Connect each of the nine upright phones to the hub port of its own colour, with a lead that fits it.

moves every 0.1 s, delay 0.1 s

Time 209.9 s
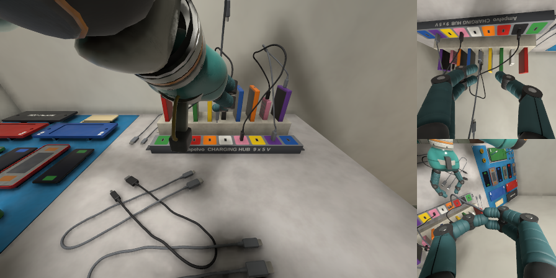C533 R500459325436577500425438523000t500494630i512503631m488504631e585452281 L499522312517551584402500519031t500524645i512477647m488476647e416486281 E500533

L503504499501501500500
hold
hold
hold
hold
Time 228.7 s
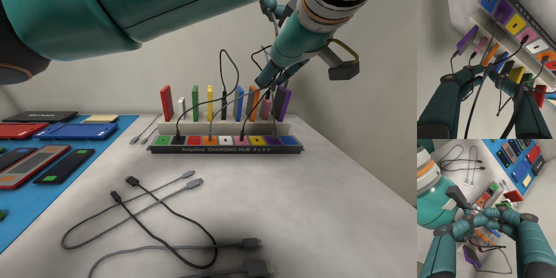C533 R525491327442582500437456564000t500494630i512503630m488504631e605466272 L535515330508563577418548469007t500512646i512489647m488488647e458495280 E500533

Lt500495500i500506500m500505500
Lt500499500i500501500m500505500
Lt500500499i500501499m500506500
Lm500506500
Lt500497499i500504499m500501500
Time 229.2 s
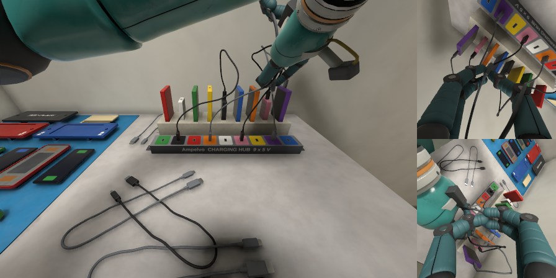C533 R525491327442582500437456564000t500494630i512503630m488504631e605466272 L535515330508563577418548469000t500510646i512491648m488496647e458495280 E500533

Lt500485494i500513495m500508495
Lt500474486i500522489m500516490
Lt500468479i500528484m500522486
hold
hold
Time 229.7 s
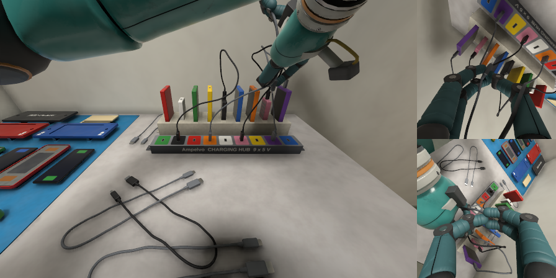C533 R525491327442582500437456564000t500494630i512503630m488504631e605466272 L535515330508563577418548469000t500506645i512492647m488502644e458495280 E500533

Lm500517489
Rt500506496i500496497m500495497
Rt500499498i500503499m500502498
Rt500492500i500510500m500509500
Rt500489500i500512500m500512500
Ri500511501
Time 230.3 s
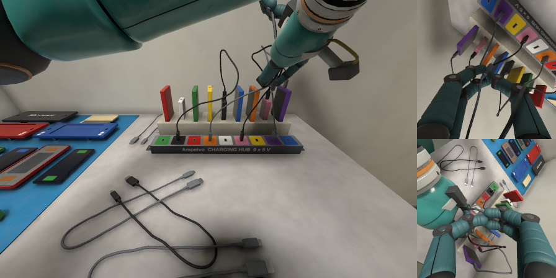C533 R525491327442582500437456564000t500492628i512506630m488506630e605466272 L535515330508563577418548469000t500505644i512492647m488502644e458495280 E500533

Ri500505500
Ri500502500
hold
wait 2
R504497500
R510491500
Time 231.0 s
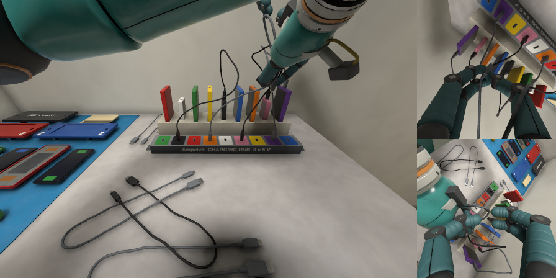C533 R525491327443582500437456564016t500483629i512516630m488516631e605466272 L535515330508563577418548469000t500505644i512492647m488502644e458495280 E500533

R522482499502498499500 L500499503
R535476497505493498500 L500498507
R546475495509485496500 L500497514498499500500
R552480492515476493500 L501495522497499500500
R556485490518470491500e518487482 L500493531497499500500
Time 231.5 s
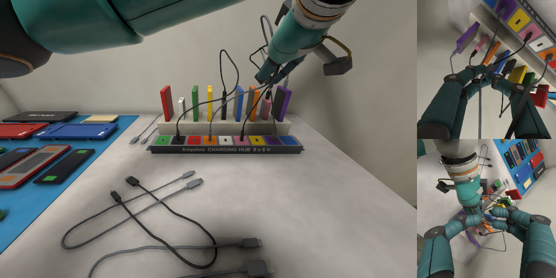C533 R542480325446584500426453549016t500483629i512516630m488516631e610461268 L535515334507565576418547467000t500505644i512492647m488502644e458494281 E500533

R557490489519465489500 L500493537496499499500
R557493489519462489500 L500495539496498499500
R557496488518461489500 L499499538497499500500
R557496488516462489500e516486478 L499504534498499500500
R554496489514463489500e515478476 L499508527
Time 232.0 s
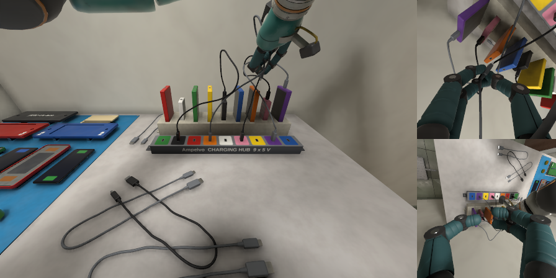C533 R574476319463593500410464477016t500483629i512516630m488516631e619457258 L535513354505570572419545462000t500505644i512492647m488502644e464486281 E500533

R544496490511468491500e511483481 L500510517500500500500
R531498493507477494500e507493488 L500512509
R518498496504486496500 L500506505
R507500499
R501500500 L500501500
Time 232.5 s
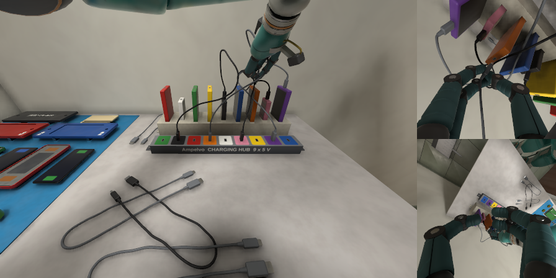C533 R592475315474597500426480436016t500483629i512516630m488516631e625450249 L535517361505570571419545462000t500505644i512492647m488502644e469484280 E500533

hold
hold
hold
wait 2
L498502501499501496500
L497503502499503492500
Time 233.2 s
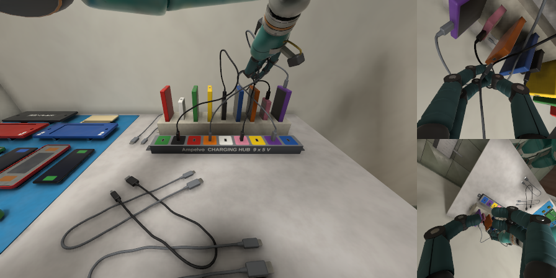C533 R592475315474597500426480436016t500483629i512516630m488516631e625450250 L535517361506570571419545462000t500505644i512492647m488502644e469484280 E500533

L497504502500502494500
L499504501
L501504499
L501504499
L499504500500502499500
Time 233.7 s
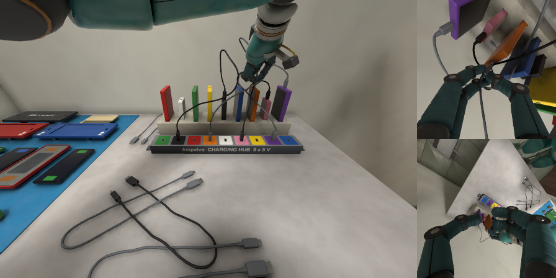C533 R592475315474597500426480436016t500483629i512516630m488516631e625450250 L535519361512570571422550464000t500505644i512492647m488502643e464488281 E500533

L498505501500503498500
L498504501
hold
L499503500
hold
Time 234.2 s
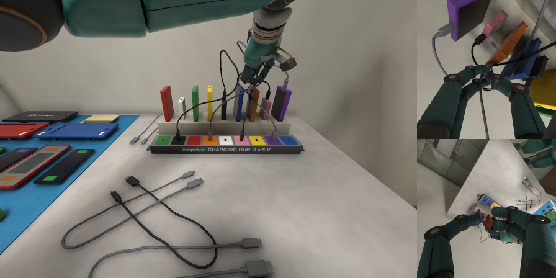C533 R592475315474597500426480436016t500483629i512516630m488516631e625450250 L535520361515569571422552466000t500505644i512491647m488502643e462489281 E500533

hold
hold
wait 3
L498506500499501499500t500470478i500531482m500520487
L497509501499502498500t500469477i500532481e491504501
L496512501500503497500
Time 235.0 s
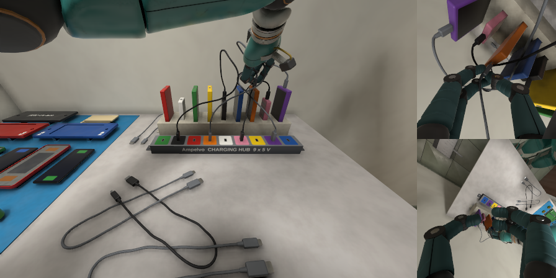C533 R592475315474597500426480436016t500483629i512516630m488516631e625450250 L535520361516569570422553466000t500504644i512491647m488502643e462490281 E500533

L496513500500503497500
L495515500499502498500
L495515501499502498500
L496513501
L497511501t500475481
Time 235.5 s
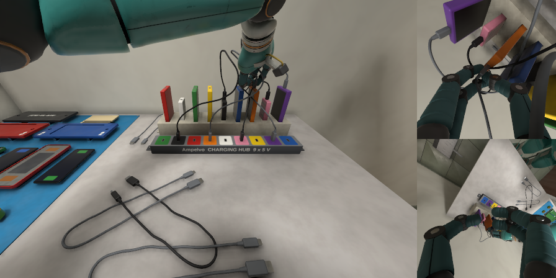C533 R592475315474597500426480436016t500483629i512516630m488516631e625450250 L534523361525567570424558471000t500500641i512488648m488504643e456493282 E500533

L500504502498497503500
L503497501498495505500
L502497501499496504500
L501497501
hold
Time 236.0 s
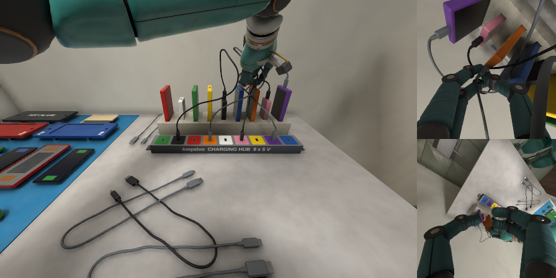C533 R592475315474597500426480436016t500483629i512516630m488516631e625450250 L534522361519569570423555467000t500500641i512488648m488505642e459491281 E500533

L500499500
Lt500475482i500534481m500517489
Lt500487490i500524487m500505495
Lt500512501i500500496m500483503
Lt500528504i500483498m500467504
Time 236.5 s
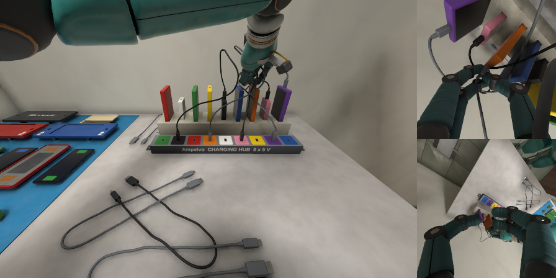C533 R592474315474597501426480436016t500483629i512516630m488516631e625450249 L534522361519569570423555467000t500501641i512488648m488503642e459491281 E500533

Lt500531505i500479499m500467505
Li500481500m500475503
Lt500510501i500492500
Lt500506500i500498500m500496500
Lt500505500
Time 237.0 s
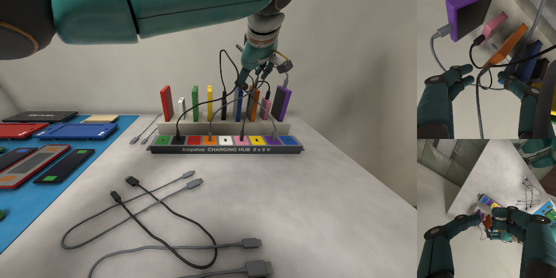C533 R592475315474597500426480436016t500483629i512516630m488516631e625450250 L534521361519569570423555467044t500529645i512468646m488469646e460491281 E500533

Lt500505500
L499501499t500506500
L497495493t500506501
L495487485
L494477471500501501500
L493471458501503503500t500499500
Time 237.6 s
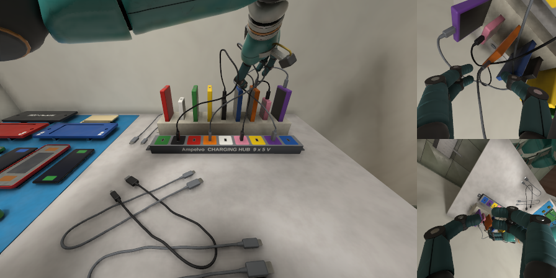C533 R592475315474597500426480436016t500483629i512516630m488516631e625450250 L533517356519569570423555467050t500535646i512468646m488469646e457491282 E500533

L492476445503508508500t500497500e477499504
L490485439505513514500e476497504
L483493440507519521500
L473495447509524526500
L460493462509525527500
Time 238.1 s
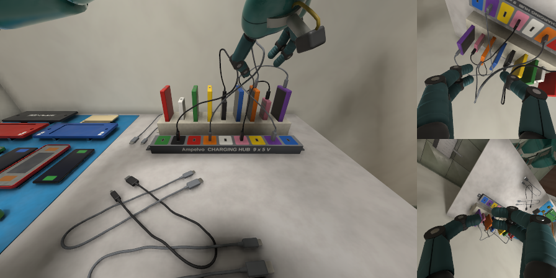C533 R592475315474597500426480436016t500483629i512516630m488516631e625450250 L526508327519566572407536492047t500533646i512468646m488469646e444490284 E500533

L452491476508523526500
L459491488506517520500
L472493495504511514500
L486497499502506507500
hold
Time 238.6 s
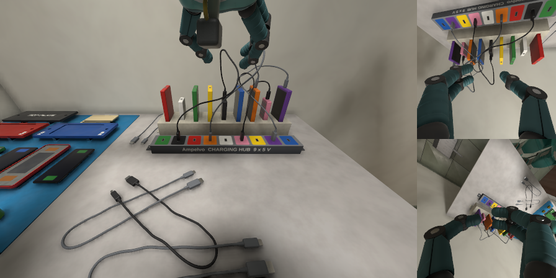C533 R592475315474597500426480436016t500483629i512516630m488516631e625450250 L507504318520564574403501525047t500533646i512468646m488469646e423482284 E500533

L499501501500500501500
hold
hold
L500500500
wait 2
R492506500502504499500 L492495500497502501500
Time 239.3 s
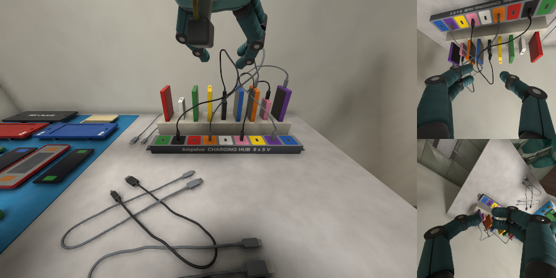C533 R592475315474597500426480436016t500483629i512516630m488516631e625450250 L506504318520564574403499526047t500533646i512468646m488469646e422481284 E500533

R482514500505509497500 L483489500492504502500
R468524500510517496500 L469481500487508504500
R457532501515523496500 L458476500483511505500
R450538501517527497500 L451471500480513505500
R447540500519528498500 L449469500478514505500
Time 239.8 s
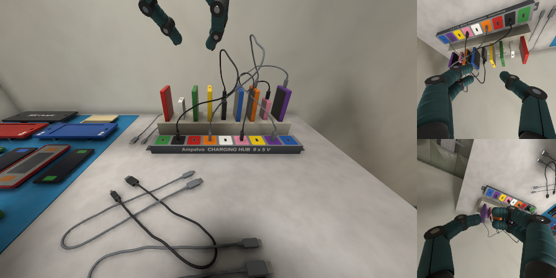C533 R577486316484596523410495457016t500483629i512516630m488516631e628452245 L491496318523579556408500538047t500533646i512468646m488469646e409474281 E500533

R447540500519527501500 L449468500478515505500
R451536501519524503500 L450469499478516504500
R463527501515518503500 L452471499479516503500
R476518501510512502500 L455474499481515502500e490474491
R489508500505507502500 L466480499485511501500e493472491
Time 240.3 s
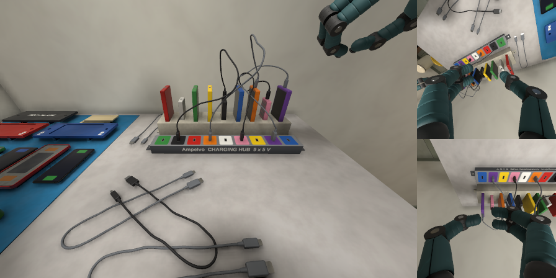C533 R553504317499584555400501496016t500483629i512516630m488516631e623461255 L465480317527595514421513560047t500533646i512468646m488469646e395462274 E500533

R497503500502502501500 L478487499490507501500e497478494
R501500500 L490494499e499489498
Le500497500
L500500501500500500500
hold
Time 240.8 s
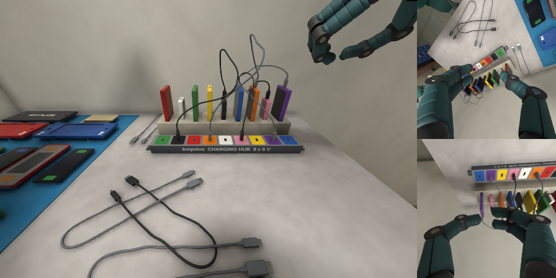C533 R551505317500582557400500500016t500483629i512516630m488516631e621464257 L456475316526597500426520565047t500533646i512468646m488469646e393453271 E500533

hold
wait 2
Rt500498503i500502503m500502503
Rt500486512i500514511m500514511
Rt500465518i500535517m500535517
Rt500455514i500547513m500547513
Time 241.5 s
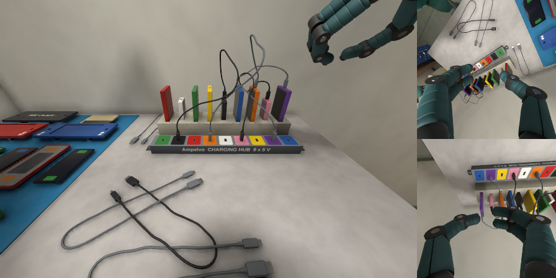C533 R551505317500582557400500500024t500479634i512520635m488520635e621463257 L456475317526596500427520565047t500533646i512468646m488469646e393453271 E500533

Rt500461504i500542504m500541504
Rt500474498i500524499
Ri500511498m500511498
hold
hold
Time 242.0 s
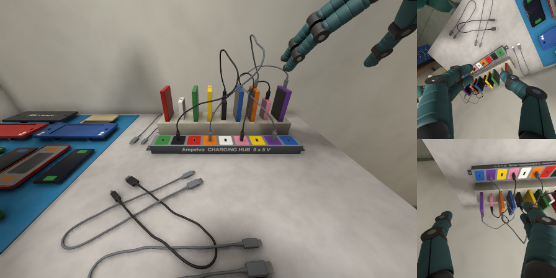C533 R551505317500582557400500500126t500426646i512572647m488572647e621463257 L456475317526596500427520565047t500533646i512468646m488469646e393453271 E500533

Lt500502501i500498501m500498501
Lt500512503i500488503m500487503
Lt500526503i500476503m500475503
Lt500535500i500464500m500465500
Lt500527498m500470497
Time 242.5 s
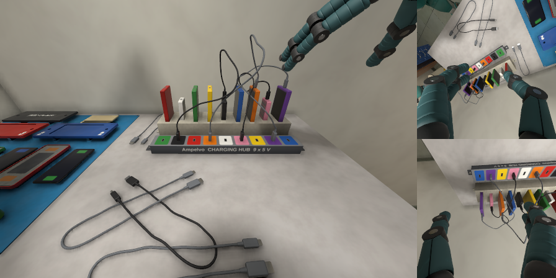C533 R551505317500582557400500500126t500425646i512573647m488574647e621463257 L456475317526596500427520565072t500545649i512457650m488457649e393453271 E500533

Lt500517496i500482496
Lt500508497m500492498
hold
hold
Lt500493500i500508501m500506500
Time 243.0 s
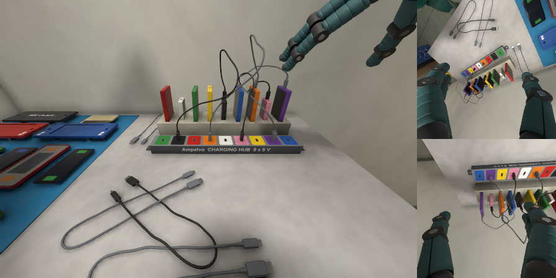C533 R551505317500582557400500500126t500425646i512573647m488574647e621463257 L456475317526596500427520565126t500574646i512427647m488426647e393453271 E500533

Lt500482505i500523505m500519505
Lt500468507i500529505m500529506
Lt500469505i500529503m500529504
Li500528500m500527501
Lt500487499i500521498m500520499
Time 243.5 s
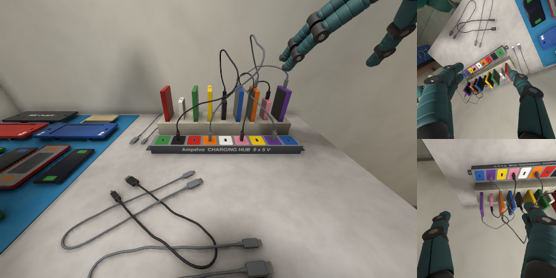C533 R551505317500582557400500500126t500425646i512573647m488574647e621463257 L456475317526596500427520565075t500546652i512455651m488453652e393453271 E500533

Lt500490497i500515496m500515497
Lt500489496i500510496m500511496
Lt500488494m500508496
Lm500505497
hold
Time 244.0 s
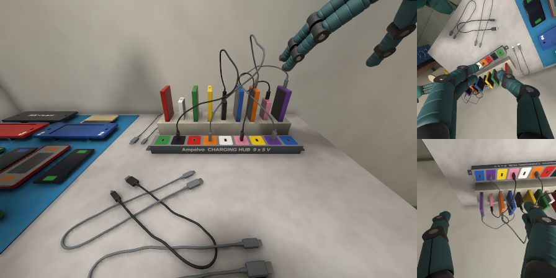C533 R551505317500582557400500500126t500425646i512573647m488574647e621463257 L456475317526596500427520565030t500525648i512479647m488478648e393453271 E500533

hold
B500502500
B500509500
B499518501
B499524501
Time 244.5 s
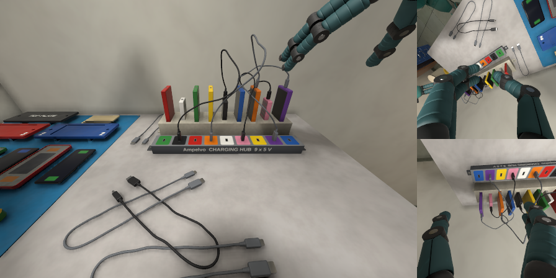C533 R551505317500582557400500500126t500425646i512573647m488574647e621463257 L456475317526597500426520565024t500521645i512480647m488480647e393453271 E500533

B499525501
B499520501
B499512501
hold
hold
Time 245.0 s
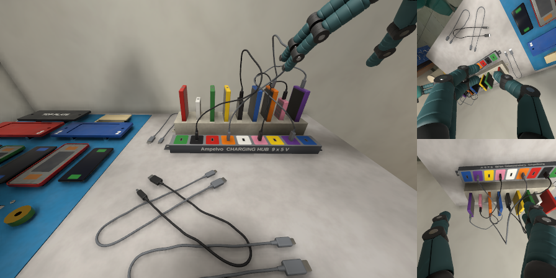C533 R551505317500582557400500500126t500425646i512573647m488574647e622463257 L456475317527596500427521565024t500521645i512480647m488480647e394453271 E500533

hold
hold
hold
hold
hold
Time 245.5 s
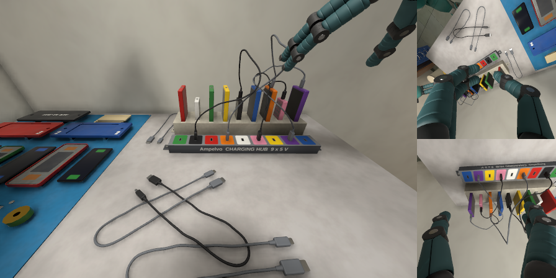C533 R551505317500582557400500500126t500425646i512573647m488574647e621463257 L456475317526596500427520565024t500521645i512480647m488480647e393453271 E500533

hold
R501500500t500508500i500492500m500492500 L503505496499496501500t500515496i500484489m500484489e497496497
R501499501500501500500t500512500i500488500m500488500 L507511491498492501500t500512490i500488484m500488484e495494495
Rt500511500i500489500m500489500 L514518484496486502500t500509485i500491486m500491486e495498496
Rt500508499i500489499m500490499 L520526478495479503500t500500488i500502493m500503493e497503499
Rt500507500i500489500m500489500 L525535472493473504500t500497494i500508498m500508498e500507501
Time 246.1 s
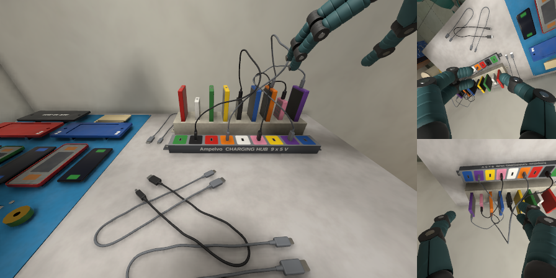C533 R552505318501582557400500501109t500436646i512562647m488563647e621463257 L459479313524597500419521555045t500532636i512470633m488470633e391452270 E500533

Rt500506500i500489500m500489500 L527539468493470504500i500513500m500512500
Rt500506500i500488500m500488500 L529541466493468505500t500498499i500512500m500512500
Rt500507500i500488500m500489500 L529544467493467505500t500495500i500512500m500512500
Rt500508500i500488500m500488500 L528544468494467505500t500487500i500506500m500505500
R500500500t500508500i500488500m500488500 L526545469495467504500t500488500i500505500m500505500e519519515
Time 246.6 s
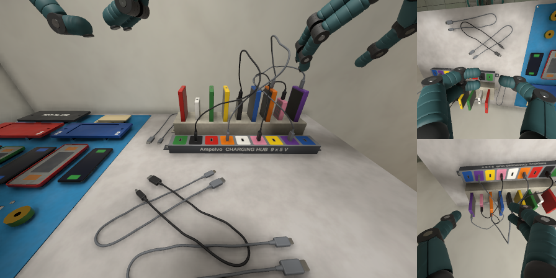C533 R552505318501582557400500501082t500446646i512545647m488546647e621463257 L473500296515599500401515502026t500527629i512485631m488485631e395457273 E500533

Rt500509500i500488500m500488500 L524547472496466504500t500489500e522523515
Rt500509500i500488500m500488500 L521550475496466505500t500501499i500504499m500504499
Rt500509500i500493500m500489500 L518552480497467505500t500495495i500508495m500508495
Rt500511500i500495500m500494500 L514556484498468504500t500499499i500500499m500501499
Rt500512500i500496500m500496500 L509558489499472504500t500493497i500503498m500504498
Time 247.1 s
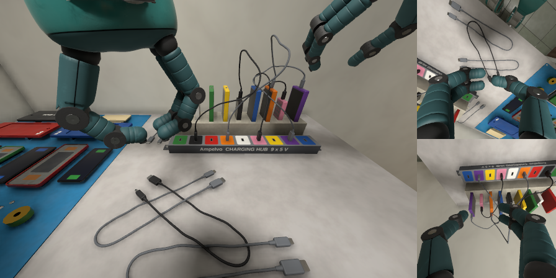C533 R552505317501582557400500501052t500459646i512528647m488528647e621463257 L485526281505600500417504444007t500516628i512492630m488491629e407469280 E500533

Rt500513500 L505558494499477503500t500499502i500496502m500496502
Rt500503499i500496499m500496499 L503553497500484502500t500498500i500500501m500500501
Rt500504500i500499500m500499500 L501546499500491501500t500501503i500497502m500496502
Rt500503500 L500533500
Rt500503500 L500521500500499500500m500498501
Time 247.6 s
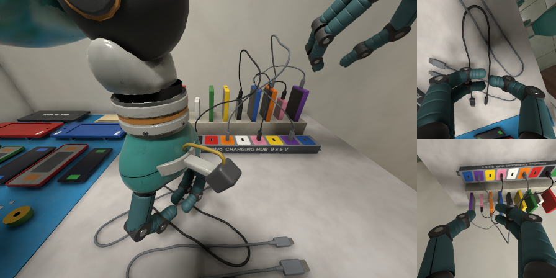C533 R552505317501582557400500501034t500472646i512523646m488523646e621463257 L488555278500600500442500418003t500511628i512491630m488491630e413487280 E500533

L500510500
hold
hold
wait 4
L499500500
L497502501501502500500
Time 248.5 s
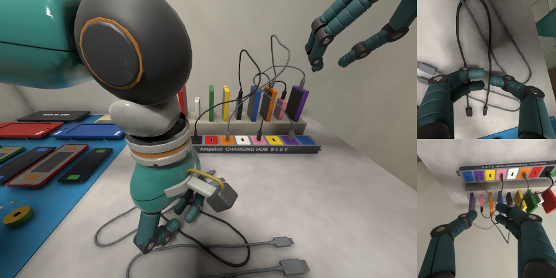C533 R552505317501582557400500501032t500475646i512524647m488524647e621463257 L488561278500600500443500418006t500512630i512490631m488490631e414490279 E500533

L496503501501503500500
L495503501500503500500
L496503501
L498504500
L500505500
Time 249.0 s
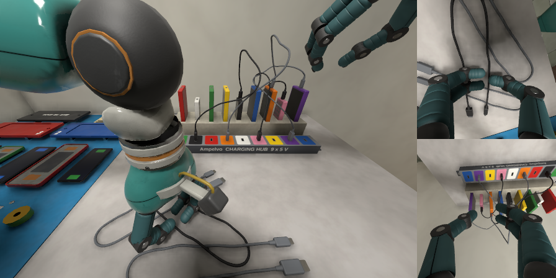C533 R552505317501582557400500501032t500475646i512524647m488524647e621463257 L486562278500600500440500420006t500512630i512490631m488490631e412490279 E500533

L500506500
L500506500
L500505500
L500505501
L500505501
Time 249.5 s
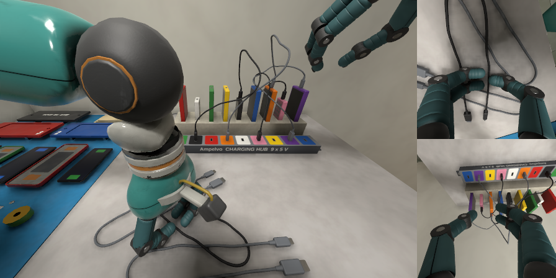C533 R552505317501582557400500501032t500475646i512524647m488524647e621463257 L486565278500600500440500420006t500512630i512490631m488490631e412492278 E500533

L500505500
L500505499
L500500500
hold
hold
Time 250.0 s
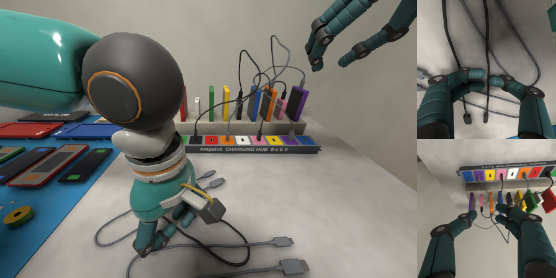C533 R552505317501582557400500501032t500475646i512524647m488524647e621463257 L486566279500600500440500420005t500512629i512490630m488490630e412493278 E500533

hold
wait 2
Lt500496500i500504500m500504500
Lt500495500i500505500m500505500
L500501499t500495500i500505500m500505500
Lt500496500i500505500m500505500
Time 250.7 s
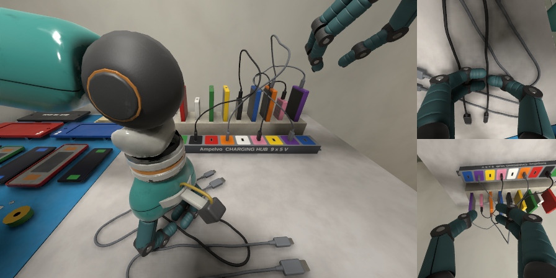C533 R552505317501582557400500501032t500475646i512524647m488524647e621463257 L486566279500600500440500420000t500509629i512492631m488492631e412493278 E500533

L500502500t500496500i500505500m500505500
Lt500500499i500506500m500506500
Lt500498498i500502498m500502498
L500502499500500501500t500494496i500504497m500504497
Lt500491495i500506496m500506496
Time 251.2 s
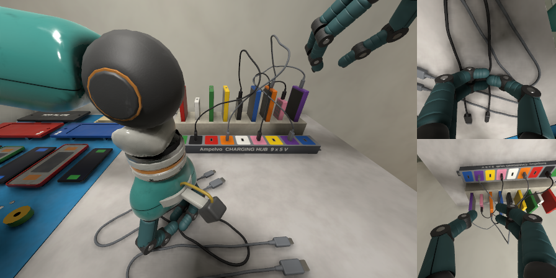C533 R552505317501582557400500501032t500475646i512524647m488524647e621463257 L486566279501600500440501420000t500508630i512496632m488496632e412493278 E500533

Lt500491495i500507496m500507496
hold
hold
L500496500
L500491500500501500500
